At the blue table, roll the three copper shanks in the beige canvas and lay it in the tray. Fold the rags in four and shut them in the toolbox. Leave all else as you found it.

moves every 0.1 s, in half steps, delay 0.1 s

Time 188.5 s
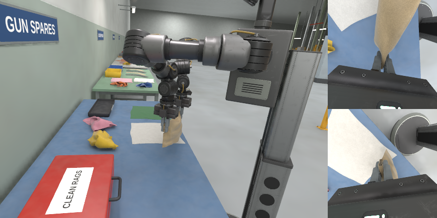C518 R528605527500600501591500459008e533506579 L506605479500600500591500458009e475507436

B500500497
B500500497
hold
hold
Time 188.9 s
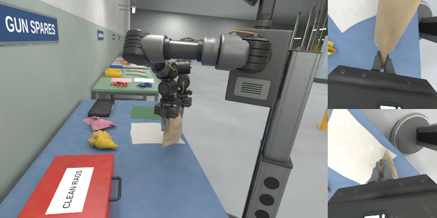C518 R528605528500600501591500458008e534506580 L506605480500600500590500457009e475507437

hold
B500500500
B500500499
B500500498
B500500498
B500500497
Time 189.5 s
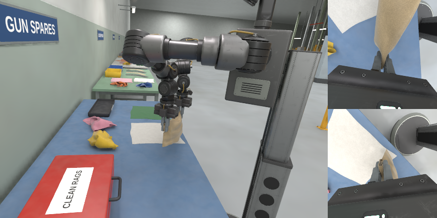C518 R529605528500600501590500457008e535506580 L506605480500600500590500457009e475507438

B500500496
B500500495
B500500495
B500500495
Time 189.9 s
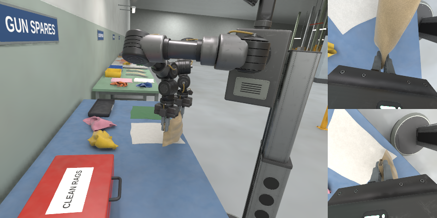C518 R529605529500600501590500456008e536506581 L506605482500600500590500456009e474507439

B500500494
B500500494
B500500493
B500500493
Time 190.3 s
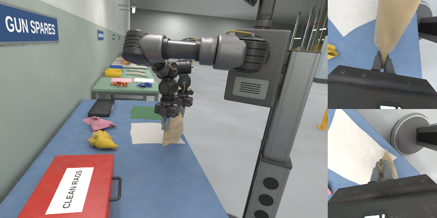C518 R530605530500600501589500455008e538506582 L507605484500600500589500454009e474507442

B500500492
B500500492
B500500492
B500500491
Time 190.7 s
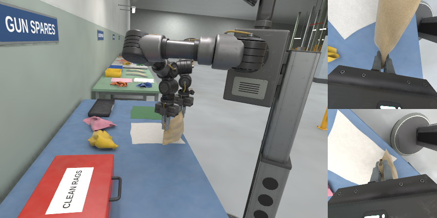C518 R532605532500600501588500453008e540506584 L507605486500600500588500452009e473507445

B500500491
B500500491
B500500491
B500500490
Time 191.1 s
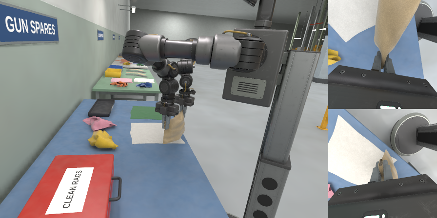C518 R533605534500600501587500451008e543506586 L507605488500600500587500450009e473507449

B500500491
B500500491
B500500491
B500500490
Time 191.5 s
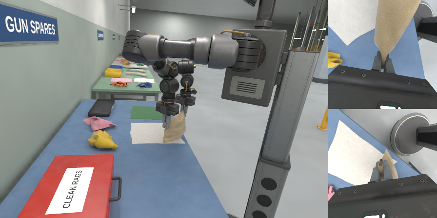C518 R535605536500600501585500448008e547506587 L508605491500600500585500448009e472507452

B500500491
B500500491
B500500491
B500500491
